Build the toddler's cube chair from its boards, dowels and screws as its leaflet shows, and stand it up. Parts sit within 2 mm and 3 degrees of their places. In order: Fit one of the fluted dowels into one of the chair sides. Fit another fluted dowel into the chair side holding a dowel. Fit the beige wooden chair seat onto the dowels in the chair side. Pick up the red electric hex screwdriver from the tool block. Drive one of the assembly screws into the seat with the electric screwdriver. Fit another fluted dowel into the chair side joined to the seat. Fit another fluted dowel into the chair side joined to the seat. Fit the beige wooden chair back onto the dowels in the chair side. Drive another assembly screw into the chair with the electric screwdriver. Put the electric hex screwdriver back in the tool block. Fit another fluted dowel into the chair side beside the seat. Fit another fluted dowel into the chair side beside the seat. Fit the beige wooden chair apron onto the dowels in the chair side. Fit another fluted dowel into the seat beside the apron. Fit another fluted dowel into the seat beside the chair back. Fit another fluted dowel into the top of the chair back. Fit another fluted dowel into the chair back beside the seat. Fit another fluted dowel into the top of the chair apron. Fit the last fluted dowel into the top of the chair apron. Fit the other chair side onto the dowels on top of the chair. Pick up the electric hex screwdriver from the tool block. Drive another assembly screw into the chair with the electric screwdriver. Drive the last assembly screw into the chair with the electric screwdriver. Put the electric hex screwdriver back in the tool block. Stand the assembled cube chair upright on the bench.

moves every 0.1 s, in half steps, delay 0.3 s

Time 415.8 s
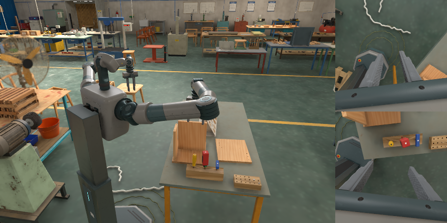C526 R545692590500600499592500461090e547626502 L413693743500600499585500553041e334636726

hold
hold
hold
hold
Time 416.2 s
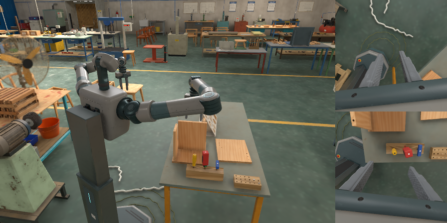C526 R543693601500600499595500468090e553626516 L400693743500600500581500559041e320636719

hold
hold
hold
R498504499e502506505 L498504499e505506503
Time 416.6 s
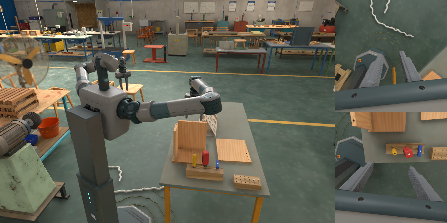C526 R543693601500600499595500468090e553626516 L401693743500600500581500559041e320636719

R499518497e502520505 L499518497e505520503
R499538497e502536505 L499538497e504536502
R499554497e502548505 L499554497e504550502
R498560499e502552505 L498560499e504554502
R498556499e502552505 L498554499e504554502
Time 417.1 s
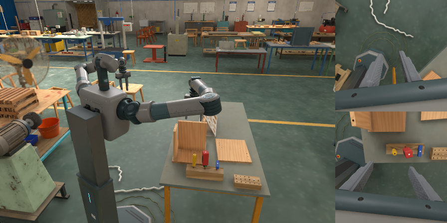C526 R543694601500600499595500468090e553627516 L401695743500600500581500559041e320637719

R496550498e500550504 L499548497e504552502
R497544496e500550504 L499544497e504550502
R497534496e500544504 L499536497e506546501
R499520497
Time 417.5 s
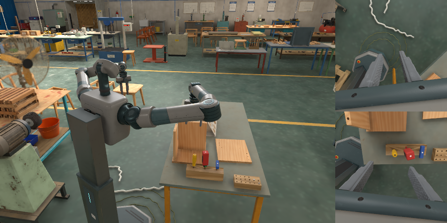C526 R543705601500600499595500468090e553636516 L401705743500600499581501559041e320646719

hold
hold
hold
hold
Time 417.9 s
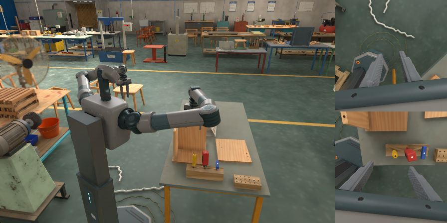C526 R543710600500600499595500468090e553643516 L401710743500600500581500559041e320654719

R507502495500504500460
R520506492501508498460
R541514485502518496460
R563522479503528495463
R587530471504538493500
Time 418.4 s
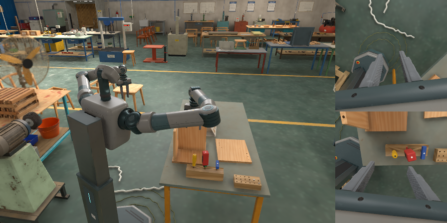C526 R544710600500600499594500467068e553644516 L401710743500600500581500559041e320654719

R604538464505544491500
R615540461506548489500
R618542460506550489500e493528469
R618540460506552489500e493520474
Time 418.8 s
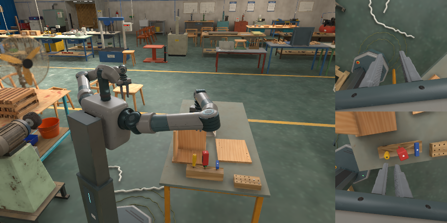C526 R555714597502600501587498451016e553648512 L401711743500600500581500559041e320654719

R618542460506552489500
R615550461506548489500
R609560464506546489500
R598576467506542489500
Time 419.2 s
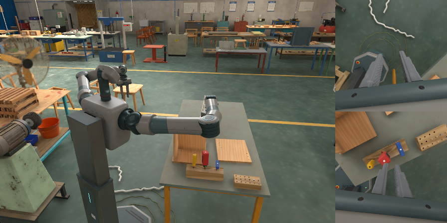C526 R575722590508600502569496428016e551653506 L401711743500600500581500559041e320654719

R587588471506538489500
R580598472505534491500
R575600473505532491500
R574602475504532493500
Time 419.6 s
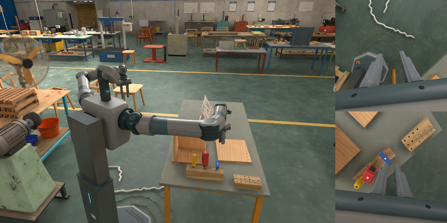C526 R594733584513599502547496412016e551657504 L401710743500600500581500559041e320654719

R571602476504532493500
R573604477504532493500
R574602475505530491500e518542543
R574604475505530491500
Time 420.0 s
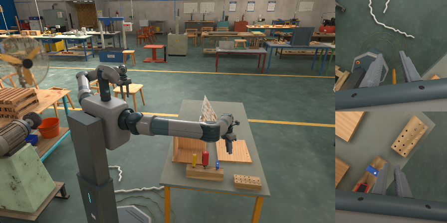C526 R607751580517599501529496404016e553662507 L401710743500600500581500559041e320654719

R572604474505530491500
R571604476505532491500
R570600478505532491500
R566594480504528493500
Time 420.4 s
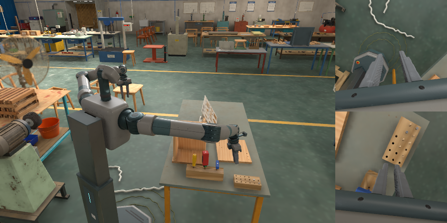C526 R620769575520598499511497401016e555668514 L401710743500600500581500559041e320654719

R558582483504524493500
R543562486503518495500 L496498498
R529542492503514495500
hold
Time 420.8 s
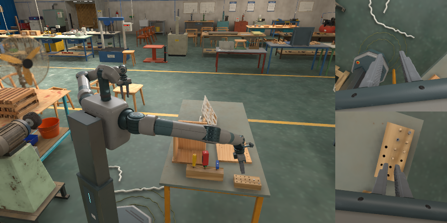C526 R632786571523597497493499400016e558676525 L401710743500600500581500559041e320654719

R504506500
hold
hold
hold
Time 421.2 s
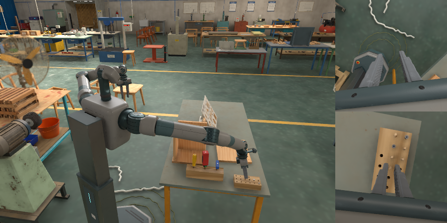C526 R637794569525597496485500401016e558684532 L401710743500600500581500559041e320654719

hold
hold
R497496501
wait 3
R497508501
R497518501
R497528501
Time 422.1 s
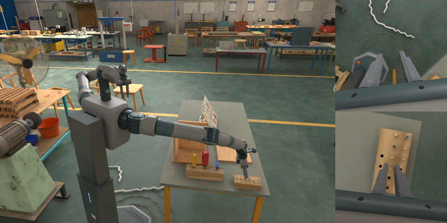C526 R637794570525597496485500401016e558684532 L401710743500600500581500559041e320654719

R498526499
R496518498
hold
hold
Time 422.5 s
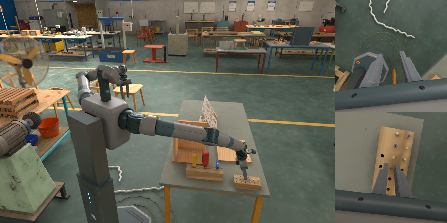C526 R637797570525597496485500401016e558686534 L401710743500600500581500559041e320654719

hold
R498498499498500499484
hold
hold
R498498499500500500500
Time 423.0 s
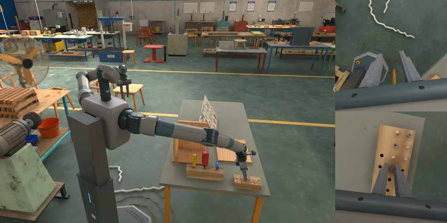C526 R637799570525597496485500401016e558687535 L401710743500600500581500559041e320654719

R498496499
R498484499
R497468501
R492440507
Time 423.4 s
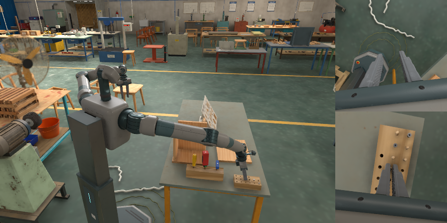C526 R637799570526597496485500401006e558687535 L401710743500600500581500559041e320654719

R483418520
R466408543
R452408567e505440496
R441412584e503444506
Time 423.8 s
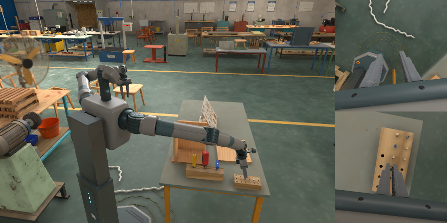C526 R637793570526597496485500401006e558685533 L401710743500600500581500559041e320654719

R437414591e506450519
R435416590e504456522
R435416590e503458529
R435414590e504460536
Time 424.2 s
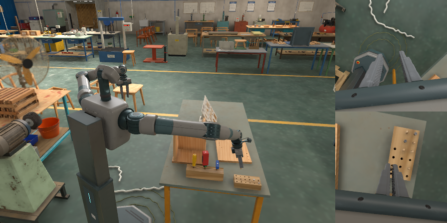C526 R629778582526596496485500401006e559674529 L401710743500600500581500559041e320654719

R435414590e503460542
R437414591e501458546
R437416591
R437416591
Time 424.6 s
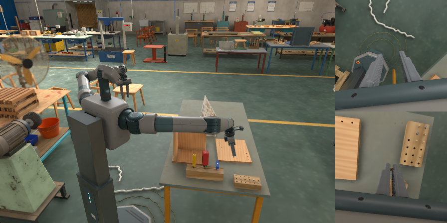C526 R618764598526596496485500401006e559666532 L401710743500600500581500559041e320654719

R435416590
R436416589
R435414590
R437416591
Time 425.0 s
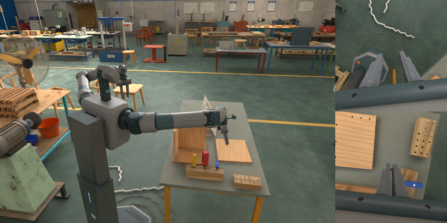C526 R608749614526596496485500401006e560659540 L401710743500600500581500559041e320654719

R437416591e486454579
R436418593
R433424594
R431444599
